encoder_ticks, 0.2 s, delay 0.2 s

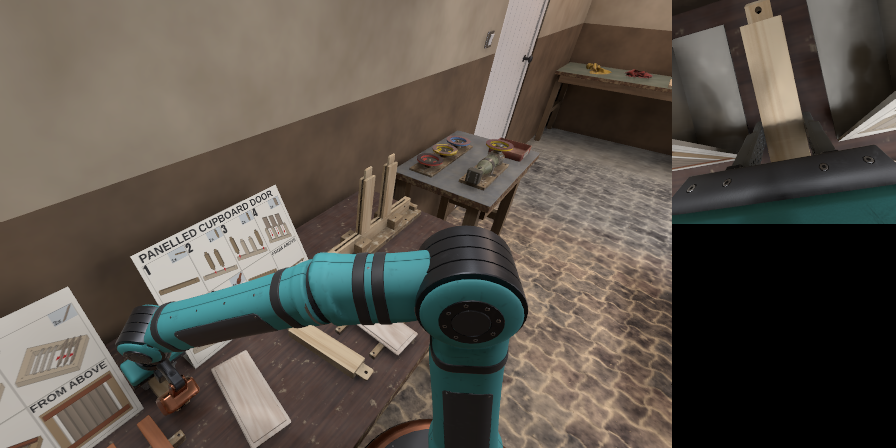R joints -28 6 113 -14 44 -142, 678 281 22, 34 -1 -94, -3 -100 0, 50. Base. Camera 97 402 774, 50 -65 -58, -78 -62 3
1734,2118,3338,1890,2546,430,50,0,0,2048

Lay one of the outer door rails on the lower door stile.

1699,2037,3350,1892,2618,449,38,0,0,2048
